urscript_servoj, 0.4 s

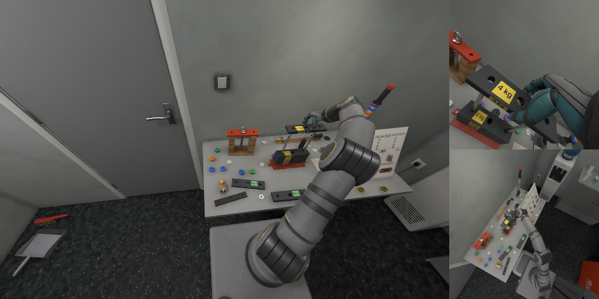R joints 52 41 15 62 22 53 -46, 538 -324 303, 2 12 -99, 100 -9 1, 42, tips 13 15 105, 17 68 105, 3 71 105. Torso joints 580. Base. Camera 19 148 790, 66 -8 -75, -12 -99 0
servoj([0.9079, 0.7159, 0.2552, 1.0776, 0.3863, 0.9203, -0.7945])
rq_move(122)
set_thumb([0.013, 0.015, 0.105])
set_index([0.017, 0.068, 0.105])
set_middle([0.003, 0.071, 0.105])
set_torso([0.580])
set_base([0.000, 0.000, 0.0000])

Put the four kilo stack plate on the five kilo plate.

servoj([0.9282, 0.7579, 0.2766, 1.0910, 0.4066, 0.9026, -0.8516])
rq_move(167)
set_thumb([0.016, 0.049, 0.093])
set_index([0.017, 0.044, 0.100])
set_middle([0.004, 0.059, 0.103])
